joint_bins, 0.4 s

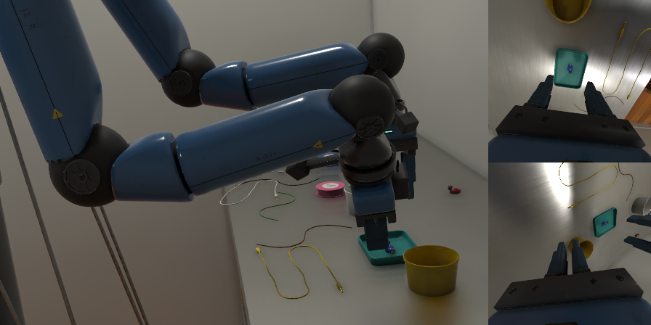R joints 3 4 99 27 -96 8, 491 -132 119, 13 45 -88, 7 88 46, 14. L joints -16 22 77 1 -99 107, 553 75 107, 0 -2 -100, -100 -1 0, 60. Torso joints 832. Base. Camera 320 -1001 473, 0 97 -26, 99 -3 -10

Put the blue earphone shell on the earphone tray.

128 128 128 128 128 128 38 128 128 137 128 119 128 164 128 128 128 128
